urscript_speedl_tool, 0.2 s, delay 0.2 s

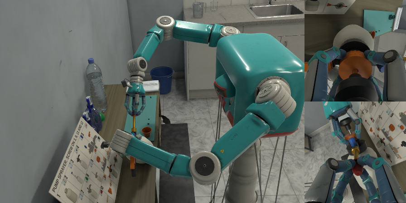R -131 699 1036, -9 70 -71, -29 67 69, 12, tips 0 -9 121, 14 0 123, 0 17 124, -12 0 123. L -143 783 918, 5 70 71, -68 -50 54, 44, tips 0 29 122, 29 0 122, 0 -29 122, -29 0 122. Base. Camera 981, -4 53 85, 100 8 0

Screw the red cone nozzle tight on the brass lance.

speedl(in_tool([0.000, -0.001, -0.001, 0.02, 0.01, 0.19]), a=5) # right
rq_move(255) # right
set_thumb([0.000, 0.000, 0.000]) # right
set_index([0.000, 0.000, 0.000]) # right
set_middle([0.000, 0.000, 0.000]) # right
set_ring([0.000, 0.000, 0.000]) # right
speedl(in_tool([0.000, 0.000, 0.000, 0.00, 0.00, 0.00]), a=5) # left
rq_move(195) # left
set_thumb([0.000, 0.000, 0.000]) # left
set_index([0.000, 0.000, 0.000]) # left
set_middle([0.000, 0.000, 0.000]) # left
set_ring([0.000, 0.000, 0.000]) # left
set_base([0.000, 0.000, 0.00])
